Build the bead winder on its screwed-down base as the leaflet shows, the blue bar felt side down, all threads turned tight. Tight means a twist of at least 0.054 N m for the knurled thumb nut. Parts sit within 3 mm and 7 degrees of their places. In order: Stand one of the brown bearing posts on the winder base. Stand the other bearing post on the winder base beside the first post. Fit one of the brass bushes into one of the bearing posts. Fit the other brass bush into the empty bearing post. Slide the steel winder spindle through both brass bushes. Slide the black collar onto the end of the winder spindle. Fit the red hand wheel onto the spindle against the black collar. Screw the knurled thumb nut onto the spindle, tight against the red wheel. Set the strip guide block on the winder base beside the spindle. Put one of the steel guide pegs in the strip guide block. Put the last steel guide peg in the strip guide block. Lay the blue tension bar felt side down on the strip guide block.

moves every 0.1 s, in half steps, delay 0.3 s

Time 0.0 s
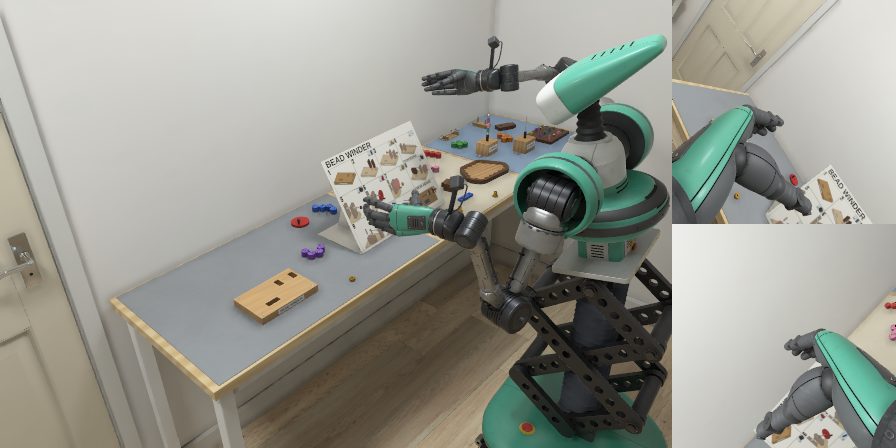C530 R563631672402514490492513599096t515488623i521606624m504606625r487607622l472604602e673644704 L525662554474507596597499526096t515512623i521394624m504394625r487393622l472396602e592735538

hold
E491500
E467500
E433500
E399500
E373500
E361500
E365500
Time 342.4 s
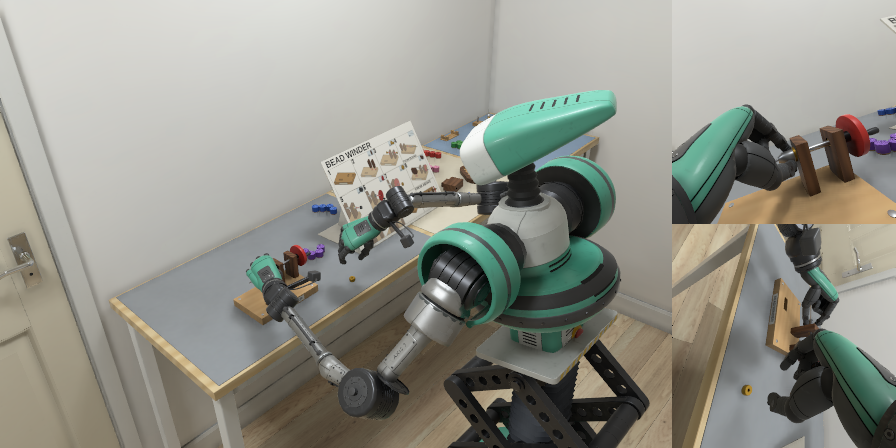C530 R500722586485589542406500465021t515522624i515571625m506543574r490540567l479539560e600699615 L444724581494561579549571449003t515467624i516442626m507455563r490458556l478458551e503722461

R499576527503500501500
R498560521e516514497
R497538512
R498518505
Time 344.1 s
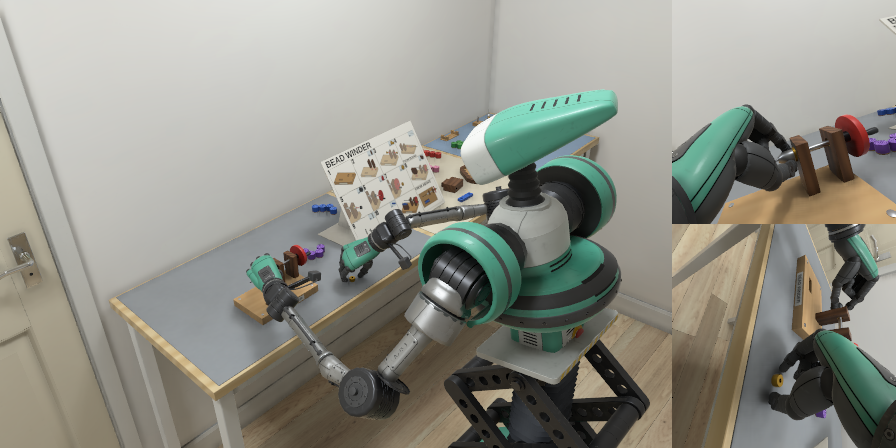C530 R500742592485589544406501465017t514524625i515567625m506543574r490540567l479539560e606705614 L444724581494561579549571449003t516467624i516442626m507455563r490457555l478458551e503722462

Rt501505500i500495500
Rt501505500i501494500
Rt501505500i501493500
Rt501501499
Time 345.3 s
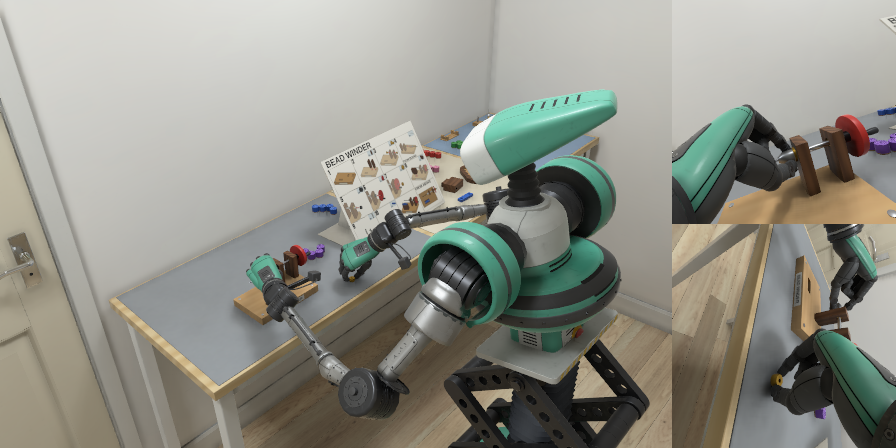C530 R499742592484589544406500465005t514533624i515561626m506543571r490540563l479539557e606705614 L444724581494561579549571449003t516467624i516442626m507455563r490457555l478458551e503722462

R501480502 L500498500497502497500
R501456502m500500497r500501497l500500498 L500498500492500492500
R499432503493502503500t501506498i501493498m500500497l500501498 L498496501486500489500
R495430504485506506500t501505498i501495498m500501498r500502499l500501500 L498496501485500487500
R492450508477508512500m500500501r500501501 L498496501485500485500
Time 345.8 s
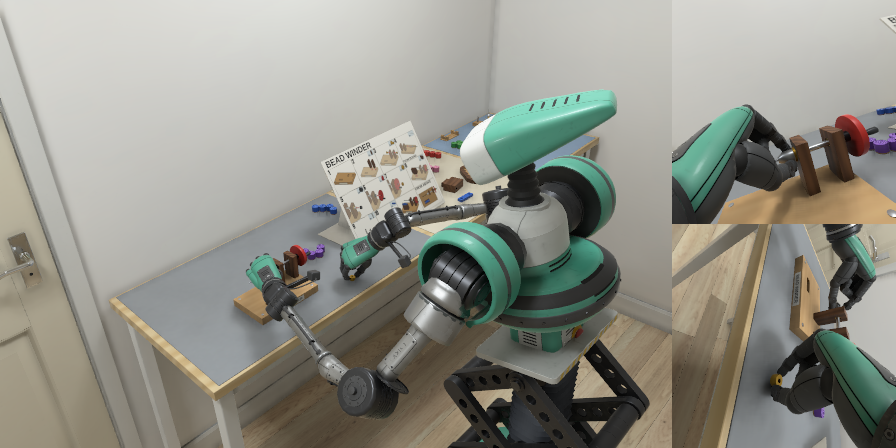C530 R499739593485589544406501465005t514533625i516560626m507544567r490540559l479540553e606704614 L444724581496562578550569448003t516467624i516442626m507455563r490457555l478458551e503721461

R489476509472510515500m500500502r500500502l500500502 L498498501484500483500
R490492511468512516500m500500502 L496496502482500484500
R488494512469512518500 L496496502482500484500
R489494509469512518500 L498496501482500484500
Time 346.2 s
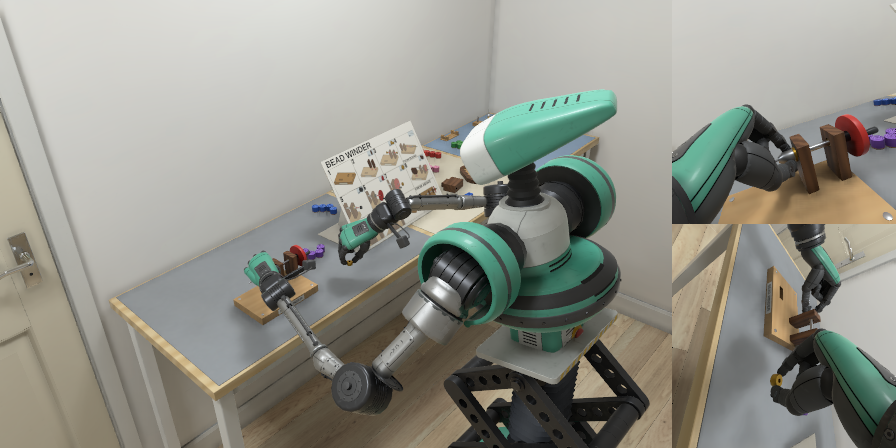C530 R498728593481592533405491470006t515532624i516561626m507544566r490542558l478541553e606702616 L444724581502570571557558441003t516467624i516442626m507455563r490457555l478458551e500719462

R489494509469512518500 L498496501483500486500
R490494511468512516500e523518497 L498496501485500485500
R490496511469510518500e522516495 L499498503484500483500
R489496509469510518500 L497498503482500484500
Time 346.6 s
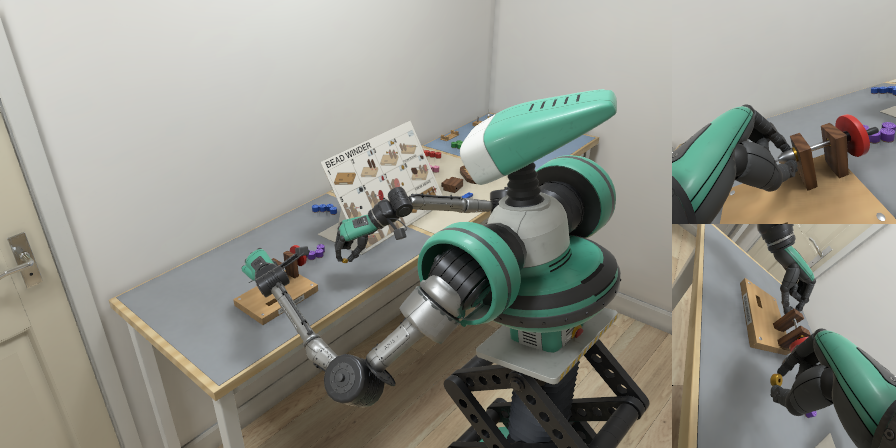C530 R495727594471595514405474482006t515532624i516561626m507544567r490541559l478541554e610706615 L444724582511578562562543435003t516467624i516442626m507455563r490457555l478458551e497716465

R489496509469512518500 L496496502483500486500
R490496511468512516500 L498498501483500486500
R491496508468512516500 L498496501484500483500
R491496508469512518500 L497496503484500483500
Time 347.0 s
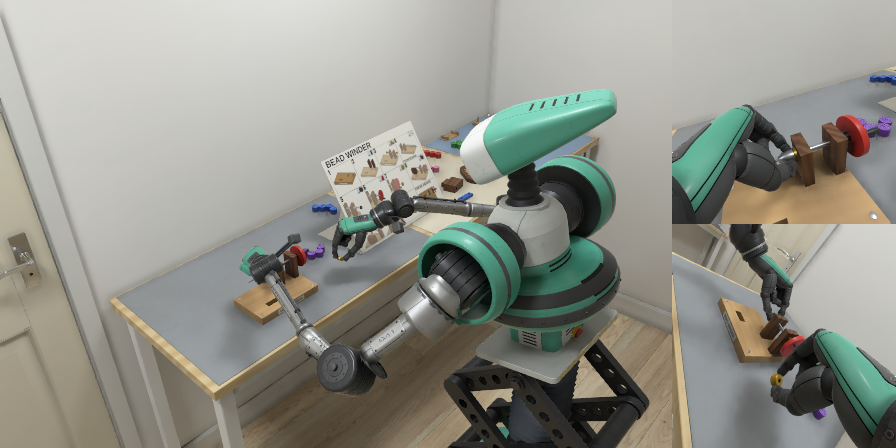C530 R492726596460591495409460497006t515532624i516561626m507544567r490541559l478541554e614710614 L443724582520583552566528430003t516467624i516442626m507455563r490457555l478458551e493713470

R489498509469512518500 L497498503482500484500
R489498509469512518500 L499498503483500486500
R489496509469512518500 L498498501485500485500
R491498508468512516500 L496498502484500483500
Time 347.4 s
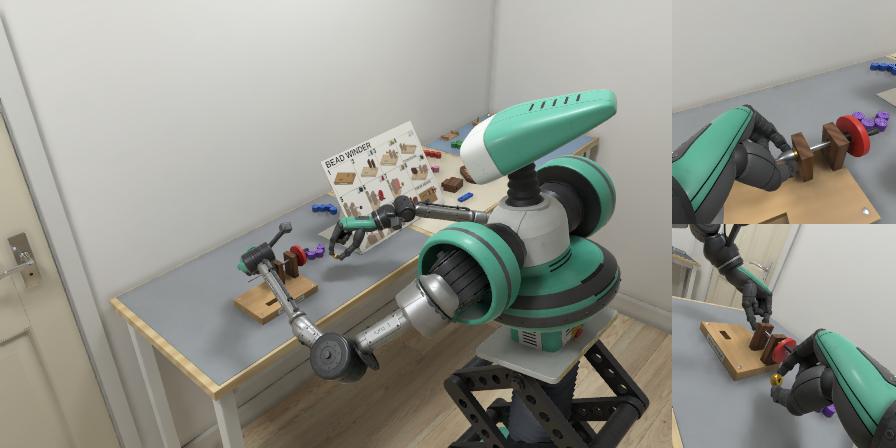C530 R489725597448583479415450515006t515532624i516561626m507544567r490541559l478541554e617715610 L443724582530585543569512428003t516467624i516442626m507455563r490457555l478458551e490709475

R491498508468510516500 L496498502482500484500
R491500508469512518500 L497498503483500486500
R491500508469512518500 L496498502483500486500
R490498507469512518500 L498498501483500486500
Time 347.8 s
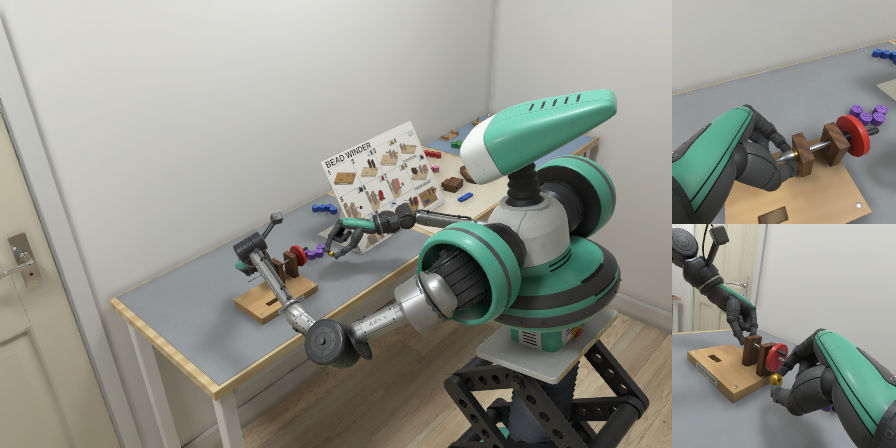C530 R486724598436570467423446534006t515532624i516561626m507544567r490541559l478541554e619720606 L443724582541586532569495428003t516467624i516442626m507455563r490457555l478458551e487706481

R486498508470512517500 L498498501483500486500
R480502513473510514500 L496498502485500485500
R474504520477508512500 L496498502488500488500
R468506523 L498498501490500491500
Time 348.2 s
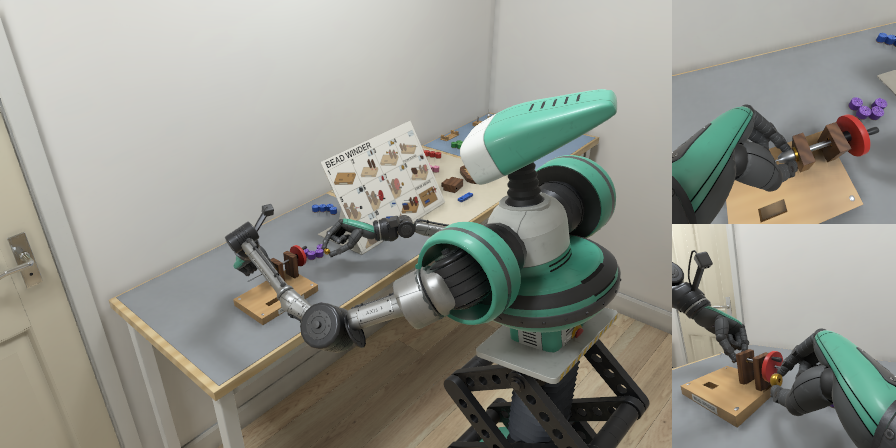C530 R483723599425552459434447552006t515532624i516561626m507544567r490541559l478541554e619725600 L443724582550584522567478429003t516467624i516442626m507455563r490457555l478458551e485701489

R468508523 L500500500493500494500
R480504515500502500500 L500498500
hold
R500500500500500500500
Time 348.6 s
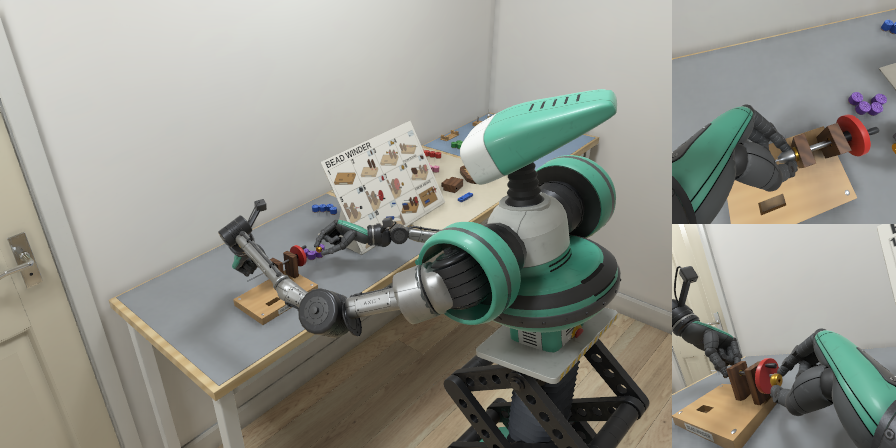C530 R477724603420541456440450562006t515532624i516561626m507544567r490541559l478541554e615725599 L443724582557581514565467431003t516467624i516442626m507455563r490457555l478458551e484697495

Lt500486496
hold
R497500499 L500500500
R484506503 L500502500
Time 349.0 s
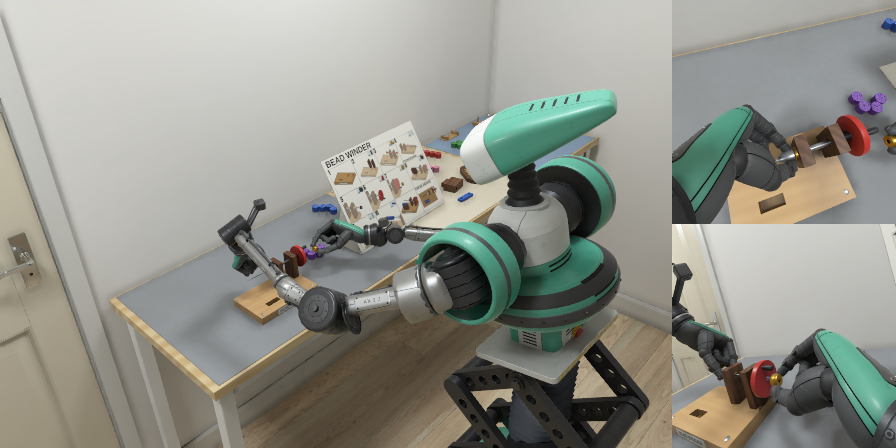C530 R476724604420541456440449562006t515532624i516561626m507544567r490541559l478541554e612723601 L443724582557581514565466431003t516467624i516442626m507455563r490457555l478458551e484696496

R469512505500498500500
R465514509 L501504502
R471510508 L501504502
R484504503
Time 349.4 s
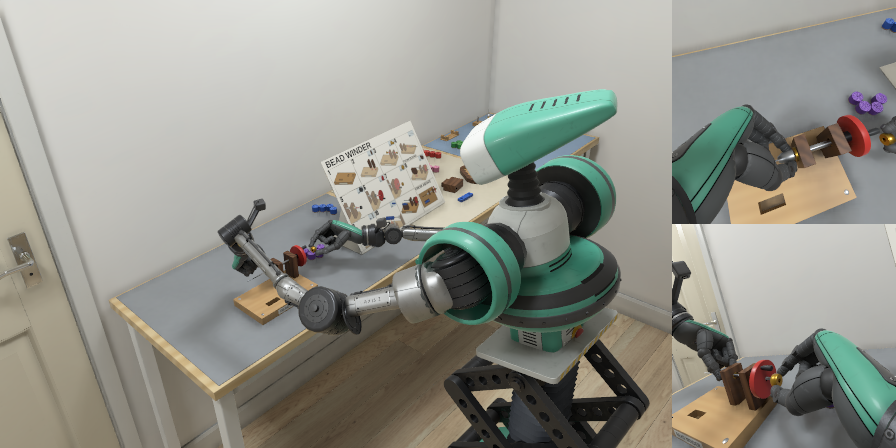C530 R473725605420541456440449562006t515532624i516561626m507544567r490541559l478541554e611721602 L443724582557581514565466432003t515467624i516442626m507455563r490457555l478458551e484696496

L502500499
hold
hold
R497500499
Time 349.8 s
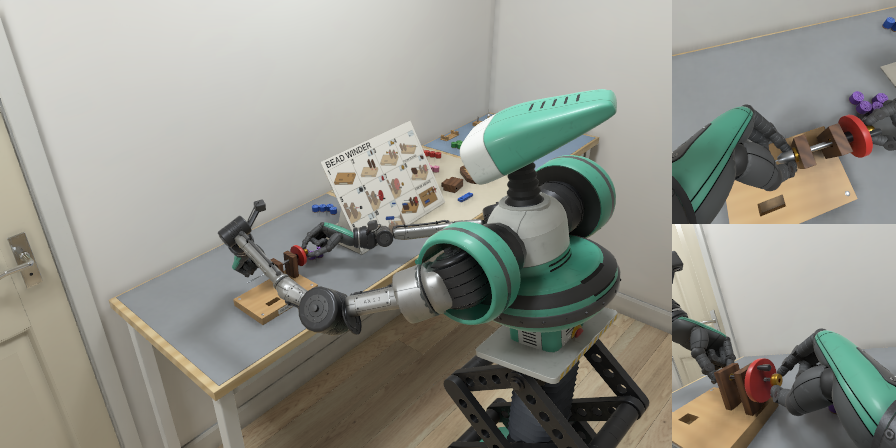C530 R468727606420541456440449562006t515532624i516561626m507544567r490541559l478541554e605713607 L443725583557581514565466431004t515467624i516442625m507455563r490457555l478458551e484696496

Lt502485495i503514495
R497500497
R497500497
R497498497
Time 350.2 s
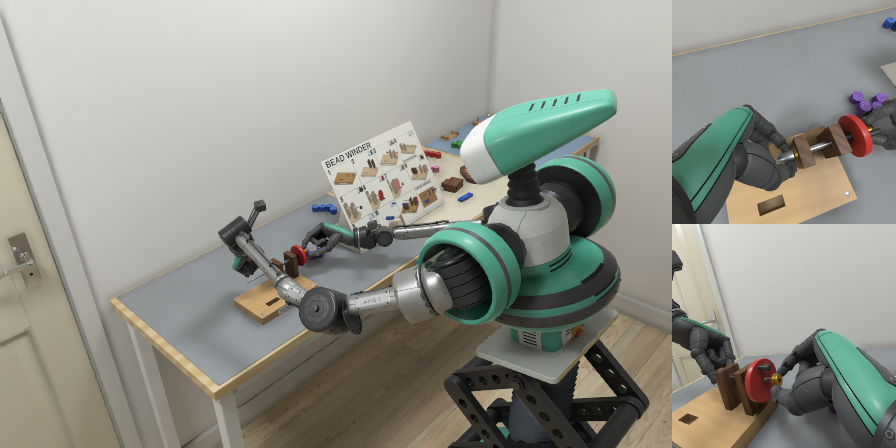C530 R468727606420541456440449562006t515532624i516561626m507544567r490541559l478541554e605713607 L443725583557581514565466432003t515467624i516442625m507455563r490457555l478458551e484696496

R497498497
R498498496
R498498496
R498498496
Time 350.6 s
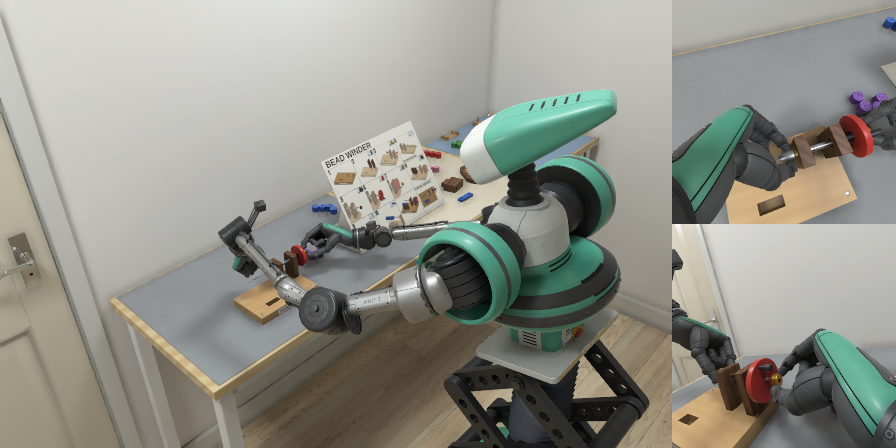C530 R468727606420541456440449562006t515532624i516561626m507544567r490541559l478541554e604713607 L443725583557581514565466432003t515467624i517442626m507455563r490457555l478458551e484696496

R497500497
R497502497
R497500497
hold
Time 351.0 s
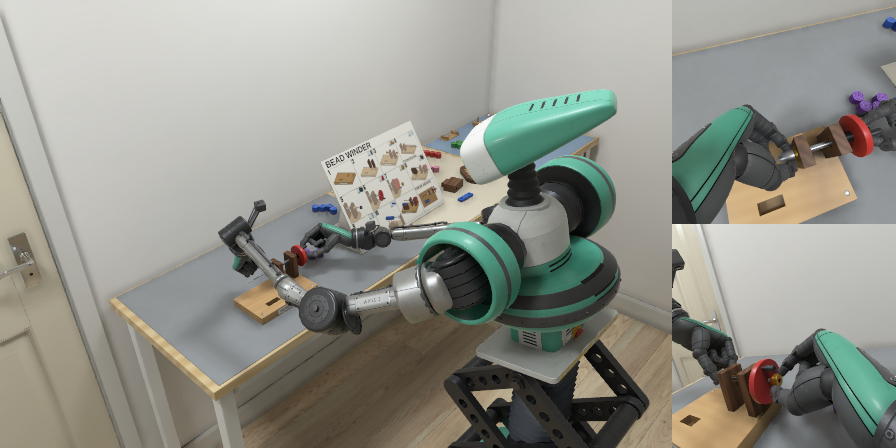C530 R467727605420541456440449562006t515532624i516561626m507544567r490541559l478541554e603714606 L443725583557581514565466432003t515467624i517442626m507455563r490457555l478458551e484696496

hold
hold
R498500496
R496498495497500497500
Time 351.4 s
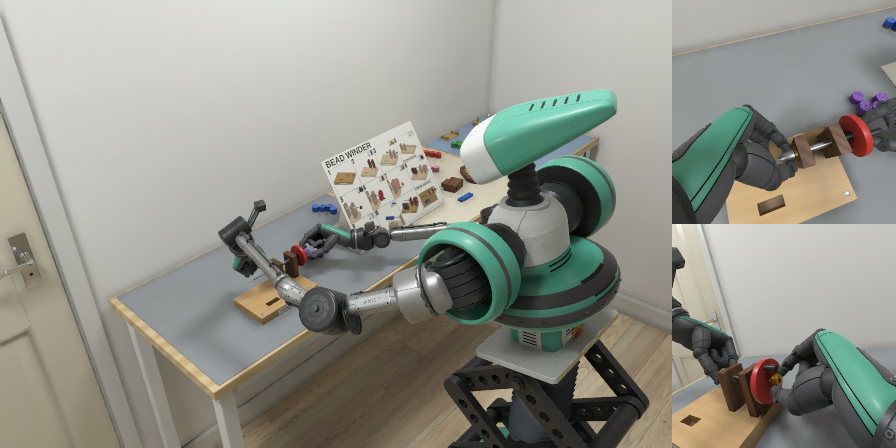C530 R466727605420541456440449562006t515532624i516561625m507544567r490541559l478541554e603714606 L443725583557581514565466432003t516467624i517442626m507455563r490457555l478458551e484696496

R494498496482500484500e493536459
R496498502467502469500e486542447
R499500507456502458500
R497500508448502451500
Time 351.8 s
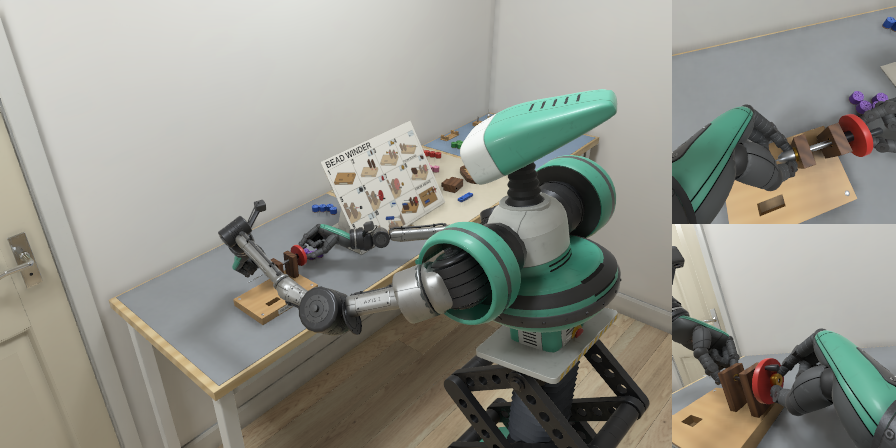C530 R466727604421542455439452563006t515532624i516561625m507544567r490541559l478541554e602715605 L443725583557581514565466432003t516467624i517442626m507455563r490457555l478458551e484696496

R494500507444500446500
R493502505441500445500
R495502502450500452500t501504499i500497499m500500501 Lt502485495i501514495
R498502501472500471500t500501500i500499500m500500501
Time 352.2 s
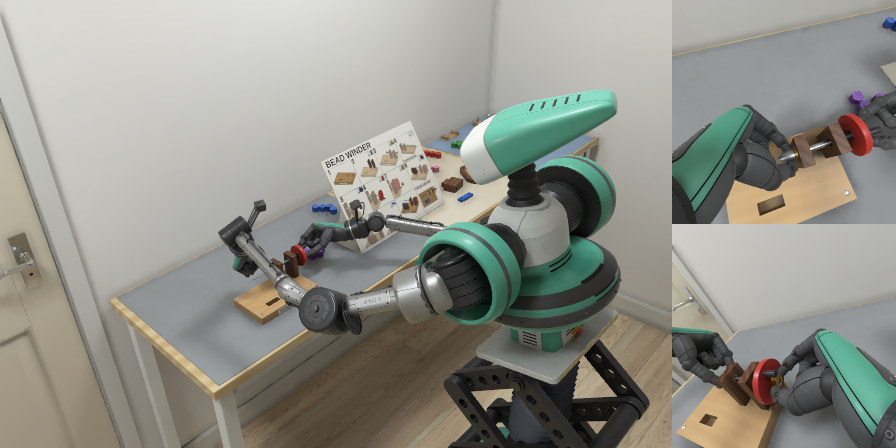C530 R466727604434547441431495573006t515532624i516561625m507544567r490541559l478541554e598719597 L443725583557581514565466432003t516467624i517442626m507455563r490457555l478458551e484696496

R500500500t500499500i500501500m500500499
Rt500499500i500502500m500500499
Rt500498500i500503500
Rt500498500i500503500
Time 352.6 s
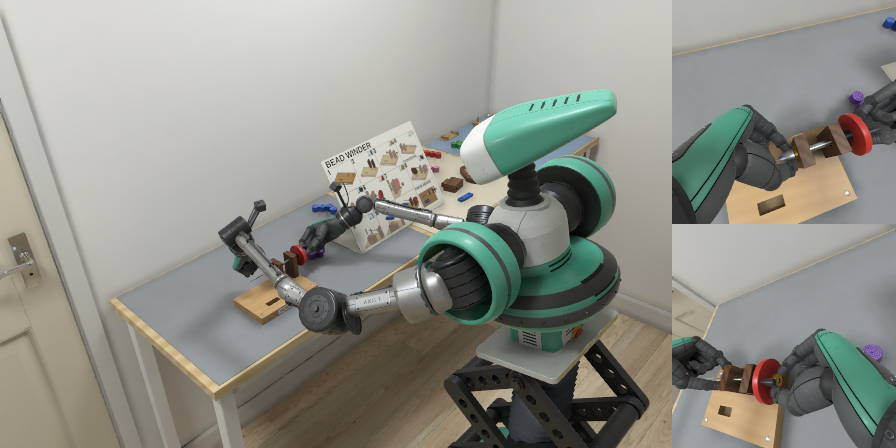C530 R466727604446544428436534569007t515531624i516561625m507544567r490541559l478541554e589711599 L443725583557581514565466432003t516467624i516442626m507455563r490457555l478458551e484696496

Rt500498500i500503500
Rm500500502r500500502l500500502
Ri499502500m500501503r500499504
Rm499501504r500499505l500500503
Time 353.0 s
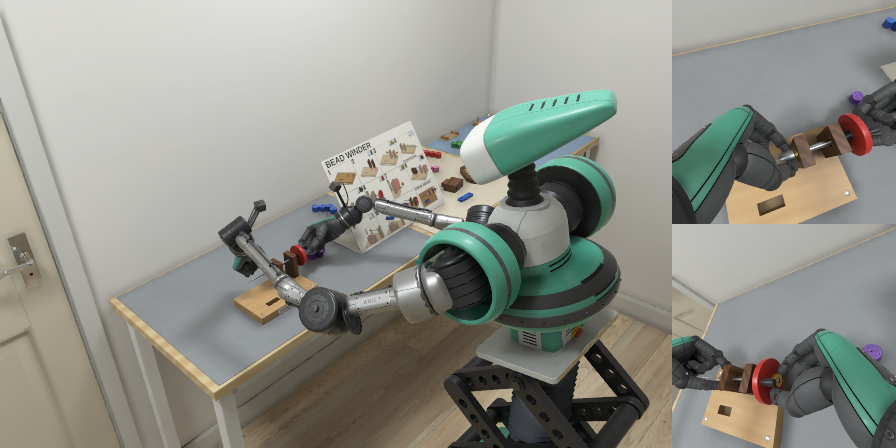C530 R466727604446544428436534569010t514529624i516564625m507544567r490541559l478541554e589711599 L443725583557581514565466431003t516467624i516442626m507455563r490457555l478458551e484696496

Rt501500500r500499504
Rm500500502
Rm500500502r500500502l501498503
hold
Rm500500502l500500501
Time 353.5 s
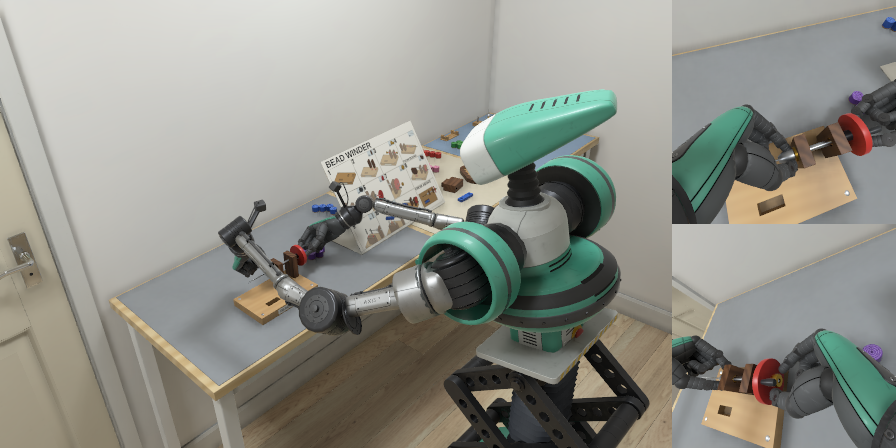C530 R466727604446544428436534569013t515528624i515566625m506545570r490540565l478541557e589711599 L443725583557581514565466431003t516467624i516442626m507455563r490457555l478458551e484696496

Rl500500501 Lt502481493i503519493
Lt502479492i503521492
Rm500499501
Lt503479492
Rm500499501 Li504521491
hold
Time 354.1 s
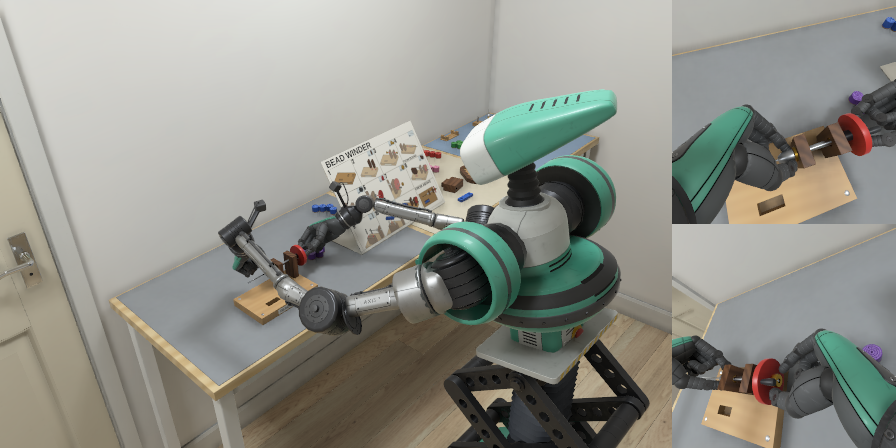C530 R466727604446544428436534569013t515528624i515566625m506545573r490540566l479539560e589711599 L443725583557581514565466431003t516466624i516442626m507455563r490457555l478458551e484696496

hold
R497498499497498497500
R496496500499498498500
R499496498532500528500
R505498496565500559500t500502500i500497500
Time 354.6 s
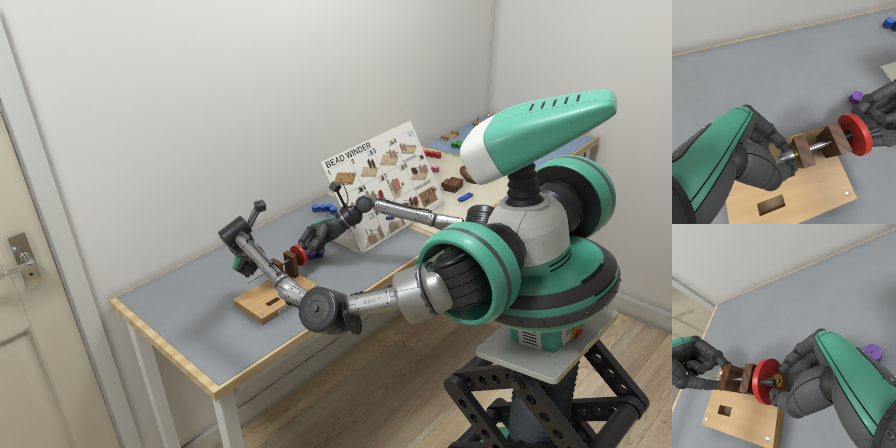C530 R466727604446544428436534569012t515528624i515566625m506543574r490540566l479539560e589711599 L443725583557581514565466431003t516466624i516442626m507455563r490457555l478458551e484696496

R510500493574500570500i500498500
R508498492566500565500t500507499i500494499m500500499r500500498l500500499e550534500
R505500491557502556500t500511497i501490497m500500497r500500497l501500497e537500530
R503500497538502538500t501511497i502489497e521480539
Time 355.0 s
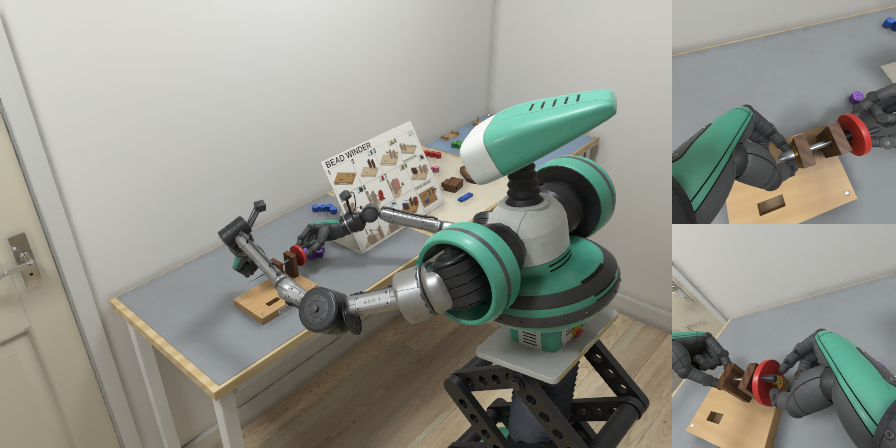C530 R465727604436548440431498572011t515528624i515565626m506543574r490540566l479539560e594716598 L443725583557581514565466431003t516466624i516442626m507455563r490457555l478458551e484696496

Rt501510497m500500497r500500497
R501498502487500490500m500500497r500500497l500500497
R499500503467500469500i501491497m500500497e489514474
R497500503456500458500m500500497r500500497
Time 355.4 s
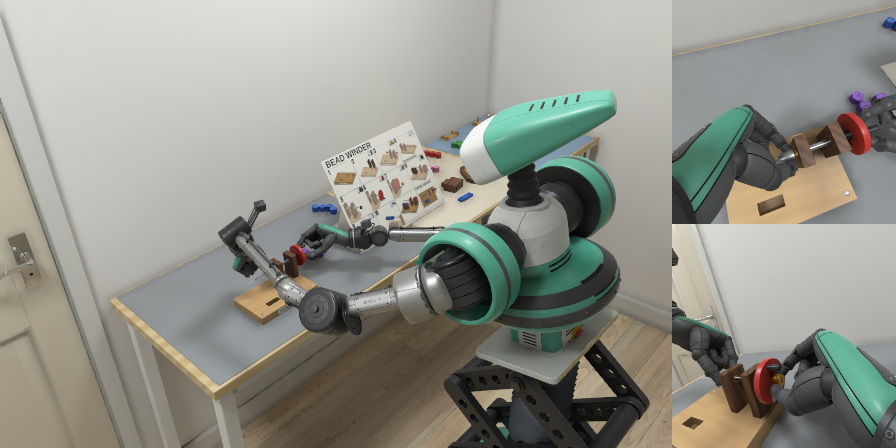C530 R465727604421542456439452563005t516533624i516561625m507544571r491540564l479539557e601718601 L443725583557581514565466431003t516466624i516442626m507455563r490457555l478458551e484696496

R494498507448500451500t500504499i500495499m500500497r499500497l500501498
R494502507432498436500t500502500i500498500m500500497r499501498e448452512
R493502505428498431500m500500499r500501499e436434517 Lt501479492
R496502502452498451500t500501500i500500499m500500501r501500501l500499501e452448510 L500500500
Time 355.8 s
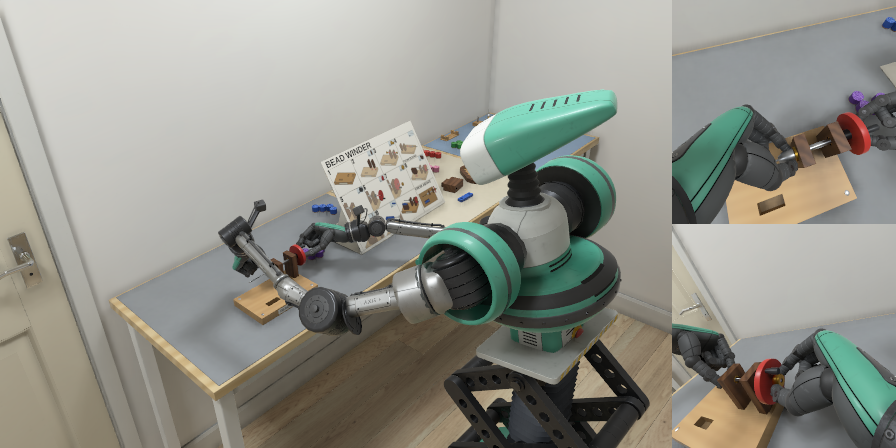C530 R465727604430547446432482571005t515533624i516561625m507544568r491540560l479539555e599719598 L443725583557581514565466431003t516466624i516442626m507455563r490457555l478458551e484696496

R500500500491500489500t501501499m500500502l500499501
R504498498539500533500t501500500i500502500
R507498497570502565500t501503499i499500500m499500507r499500506l500500505
R510498493578502573500t500508498i500496499m500500504r499501504l501500503
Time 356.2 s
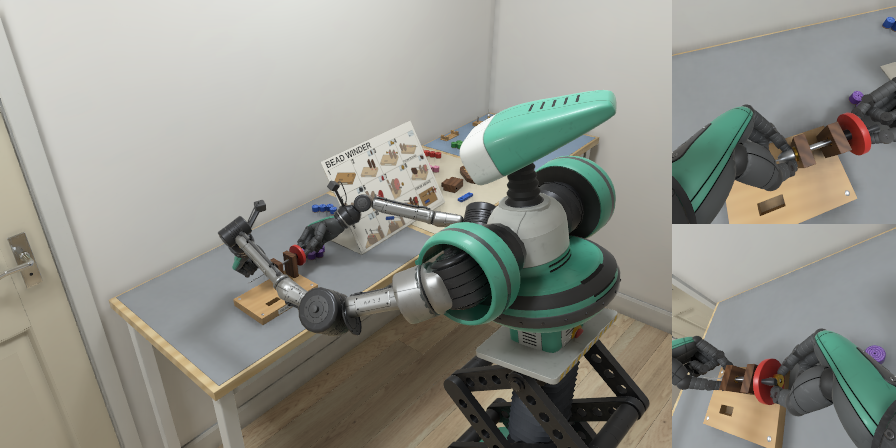C530 R465727604448544427436536568007t514531624i516561625m507544567r491540559l479540554e588709600 L443725583557581514565466431003t516466624i516442626m507455563r490457555l478458551e484696496

R507498490573500571500t500509498i500494499m500500499r499501500l500501500
R505500491555500555500t500509498i501492498m500500497r500500497l501501497
R504502498531502530500i502491498m500500497r500500497
R500498500497500499500i501492498m500500497r500500497l501501498e500498500
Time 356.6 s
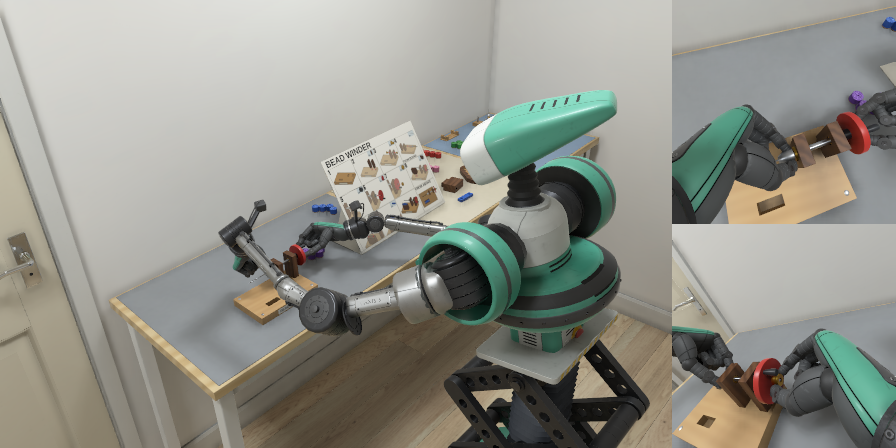C530 R465727604429547448433476570005t516533624i515562625m506543572r490540564l479539558e598718598 L443725583557581514565466432003t516466624i516442626m507455563r490457555l478458551e484697496

R497498503464498468500t500504499i500496499l500500498e488502488
R495498504444500448500i500497499r500501498l500501498e475490493
R494500507432500434500t501504499l500500499
R492502508423500425500i500498499r500501500
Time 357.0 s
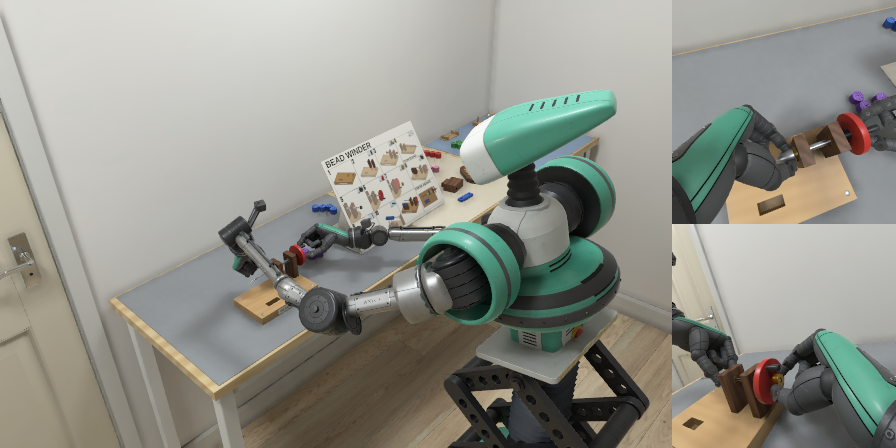C530 R465727604423543453437459566005t515533624i516561625m507544567r490541560l479541554e601718601 L443725583557581514565466432003t516466624i516442626m507455563r490457555l478458551e484696496

R495502504438498438500t500502500i500499500
R497500499468498466500t499500500i500501500r500499500
R502500499514500511500t500499500i500501500r500499500
R505498498556502554500t501501500i500502501m500500506r500499505l500499505
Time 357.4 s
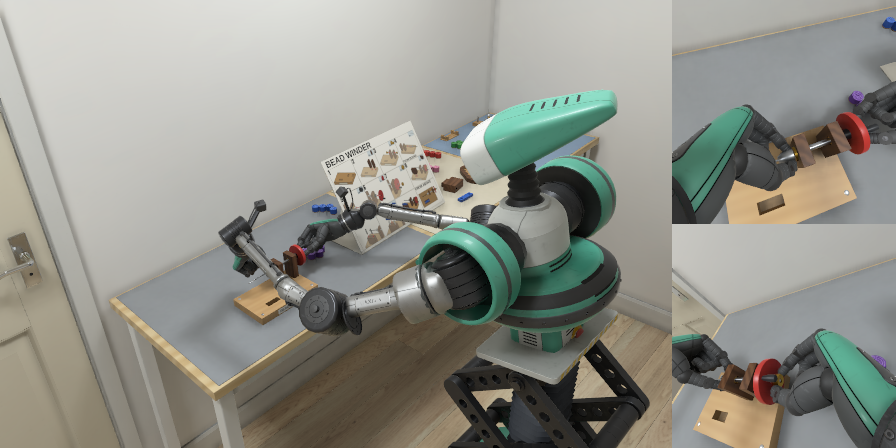C530 R465727604444545431434525571006t515532624i516561625m507544566r490541559l479541553e593712601 L443725583557581514565466432003t516466624i516442626m507455563r490457555l478458551e484696496

R508498494579502575500t501506499i500497500m500500507r500500506l500499506
R509498492581500576500t501509498i501494499m500500503r500501503l500499503
R505500491568500564500t501510498i501492498m500500497r500501498l500501498
R505502496542502541500m500500497l501501498
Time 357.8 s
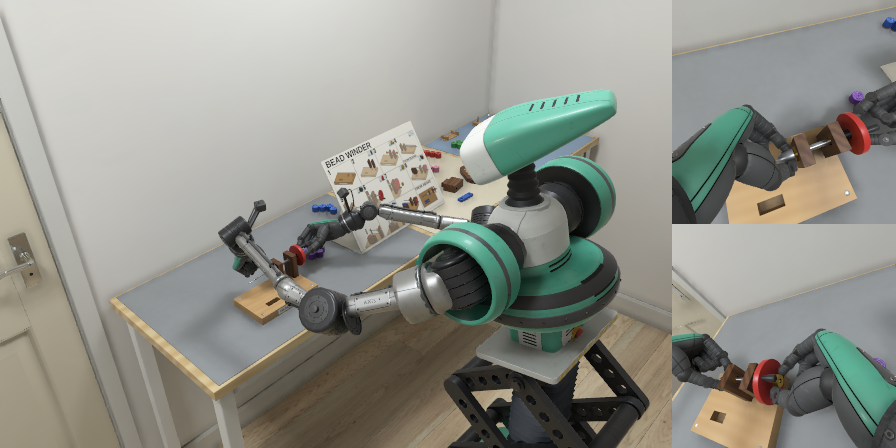C530 R465727604437548438431503573008t515530625i516563625m507543569r490540561l479540555e593713601 L443725583557581514565466431003t516466624i516442626m507455563r490457555l478458551e484696496

R502498499506500508500t501507498m500500497r499500497l501501498e504494509
R498498501465498470500t500502499i500498499m500500497r499500497l500501498e491490504
R493496505436498439500m500501499r500500499l500500499e472472510
R492498508421500423500t500501500i499500500m500500502r500500501l500499501e449448514
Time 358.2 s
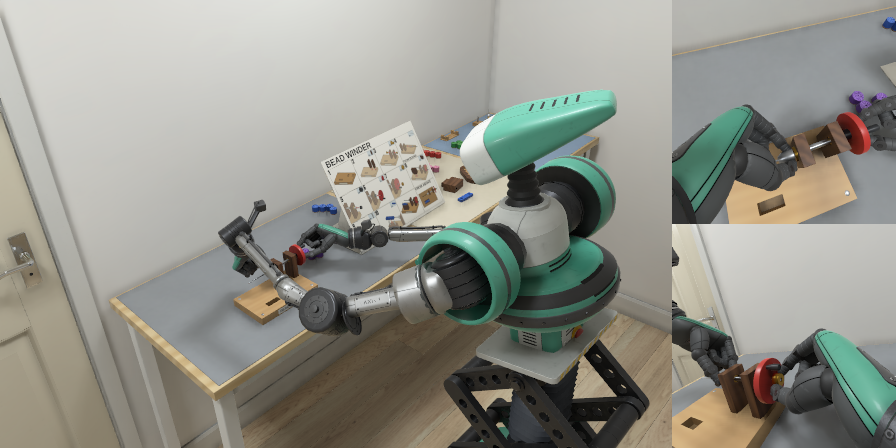C530 R465727604421542456439452563004t515533624i516562625m507543569r490541561l479540556e601717602 L443725583557581514565466432003t516466624i516442626m507455563r490457555l478458551e484696496

R492502506420500422500t501503500i500499500m500500502l500499501e434434509
R496502502445500445500t500501500i500499500m500499500r499500500
R499500498481498478500t501500500i500500499m500500498r500500499l500501499
R504498498528500525500t501498500i500501500
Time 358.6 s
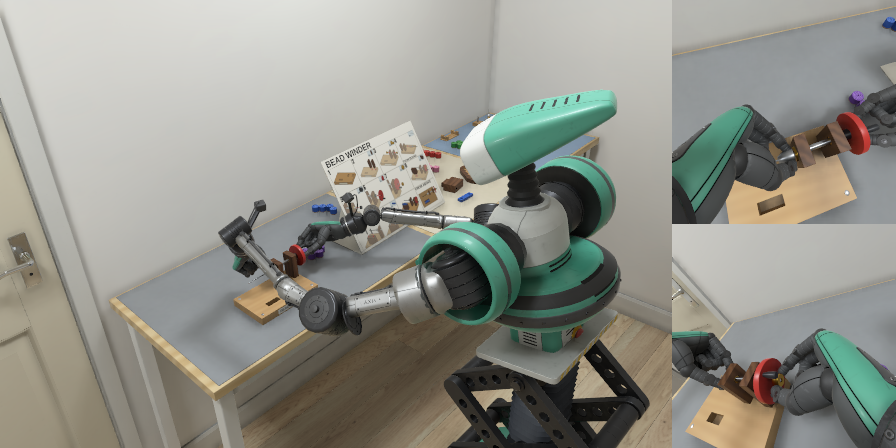C530 R465727604440546435432512572006t514532624i515562625m507544568r490541560l478540555e596712604 L443725583557581514565466432003t516466624i516442626m507455563r490457555l478458551e484696496

R505496498567500562500t501501500i500499500
R510500493586502582500t501503499i500501500m499500507r500499506l501498505
R511500491584502581500t501508498i501497499m499500506r500499505
R509502492557500556500t501511497i501493498m500500502r500500502l501499501
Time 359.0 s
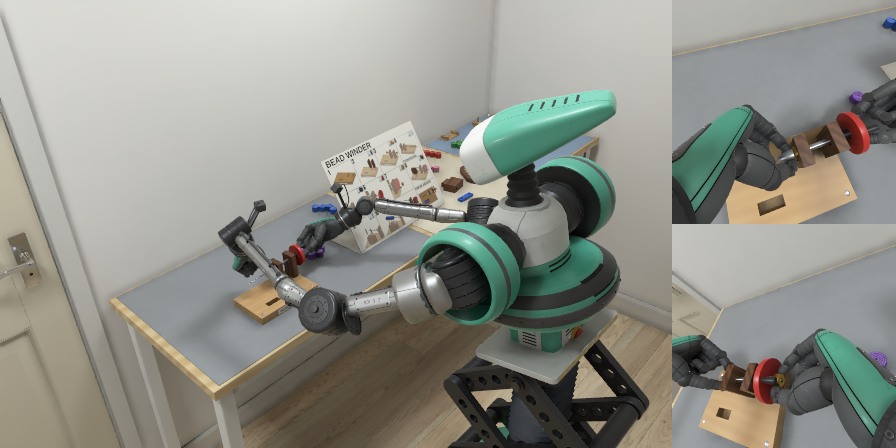C530 R465727604442547434432517572008t514531625i515563625m507544567r490541560l478541554e591707604 L443725583557581514565466431003t516466624i516442626m507455563r490457555l478458551e484696496

R503500497523500523500t500512497i501490497m500500497r500500497
R497498503475500478500t500510497i501490497
R493500505438500442500m500500497r500500497l501501498e475484498
R494502507418498422500m500500497r500500497l501501498
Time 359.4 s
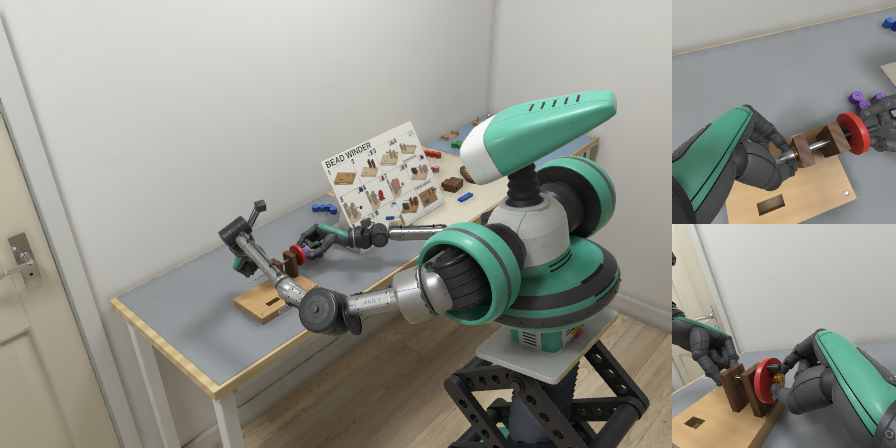C530 R465727604421543455439453564004t516534624i516563625m506543571r490540564l479539558e601716603 L443725583557581514565466432003t516466624i516442626m507455563r490457555l478458551e484697496

R492504508418498418500t500508498i501492498l500500498
R495502504441498441500t500503499i500497499m500500501r500500501l500499500
R498502501t500501500i500501500l500499502
R502502499524502520500t501500500i500502500
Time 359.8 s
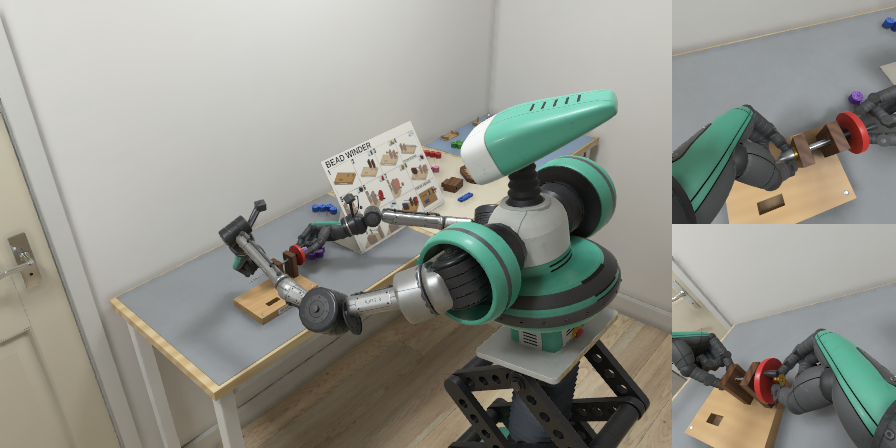C530 R465727604439546436432510572004t515534624i516562625m507543567r490540560l479540555e596713603 L443724583557581514565466432003t516466624i516442626m507455563r490457555l478458551e484696496

R505500498565502559500t501502500i500502501m500500506r500500505l500500505 Lt500479492i504522491
R510500493583500579500t500507498i500497499m500500505r500500504l500500503
R509498492585500583500t500511497i501492498m500501501r500501500l500501500
R506500493561502560500t500512496i501490497m500500497r500500497l501500497
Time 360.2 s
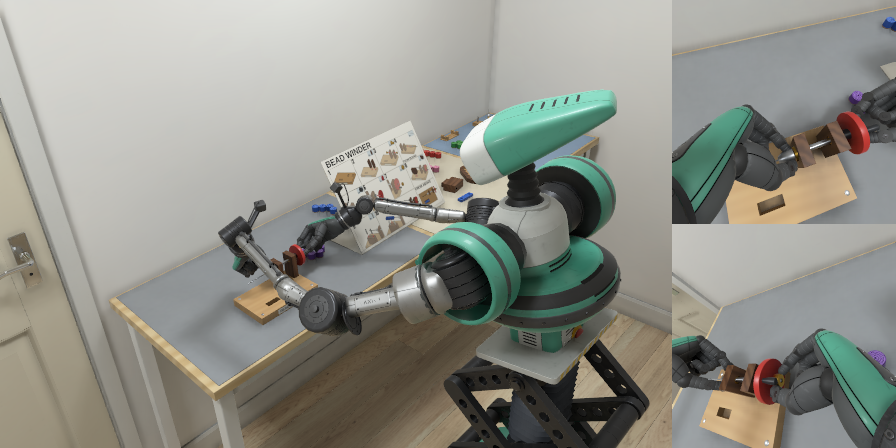C530 R465727604442547433433519572007t516531625i516563625m507543569r490540561l479539556e591707604 L443725583557581514565466431003t516466624i516442626m507455563r490457555l478458551e484696496

R505500496531502530500r500500497l501501497
R498498501485500487500m500500497r500500497l501501498e497500497
R494496507444500448500t500510497m500500497r500500497l500500498
R492496508419500424500m500500497l500500498e454464505
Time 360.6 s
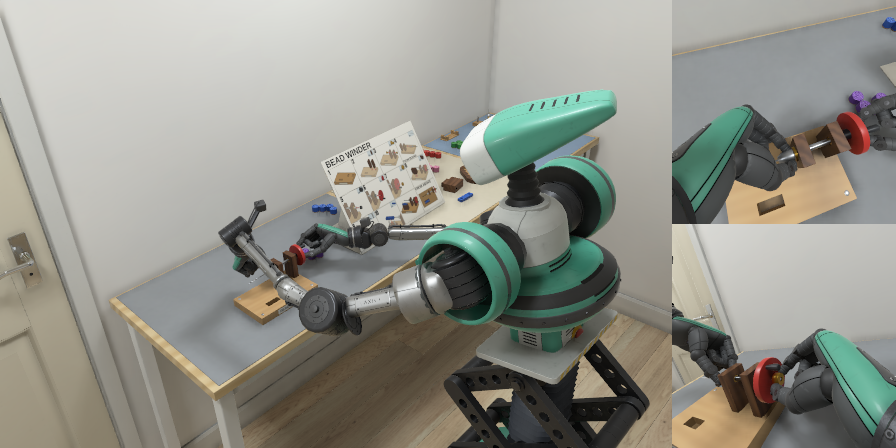C530 R465727604421543455439454564004t516534624i515562625m507543570r490540562l479539557e601716603 L443725583557581514565466432003t515466624i516442626m507455563r490457555l478458551e484696496

R492502506414498418500t501509498i501492498r500500498
R495502504435498437500t501504499i501496499m499500500r500501500
R500502500468498466500t501500500i500501500m500500502r500500501l500500501
R502502499516500511500t501500499i500502500
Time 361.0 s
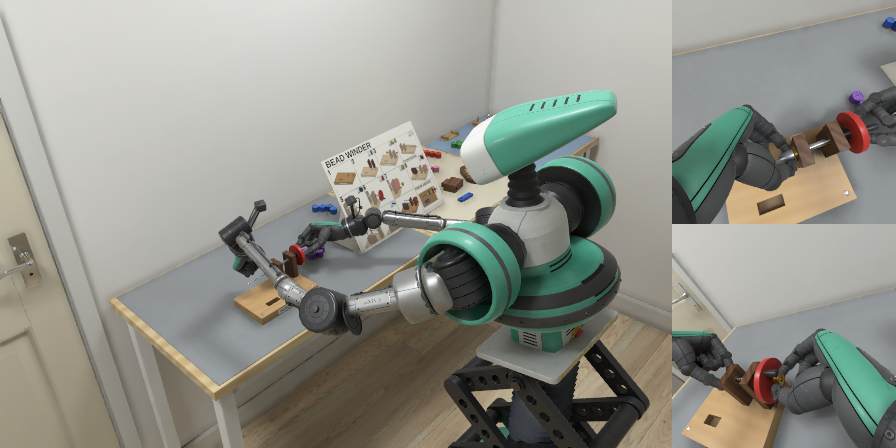C530 R465727604438547437432506573004t515534624i515562625m507543567r491540559l479540554e597714602 L443725583557581514565466432003t516466624i516442626m507455563r490457555l478458551e484696496

R504498498558502553500t500501500i499503501m500500507r500500506l500499505
R508498494579502577500t500506499i500498500m499500505
R509500492584500581500t500511497i501493498m500500501r499501502l500500502
R508502492568500564500t500513496i501489497m500500497r499500497l501501497
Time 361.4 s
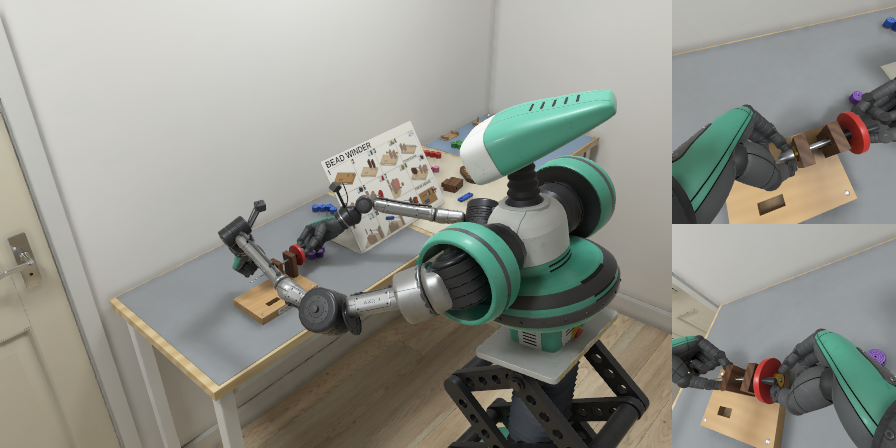C530 R465727604443547432433523571007t516531624i516563625m507543569r491540560l479540555e590707603 L443725583557581514565466432003t515466624i516442626m507455563r490457555l478458551e484696496

R505502496538502538500l501501497
R502498499498500501500t500510497m500500497r500500497e501498502
R496498502456500460500m500500497r500500497l500500498e486488502
R492498506428498431500m500500497l500500498
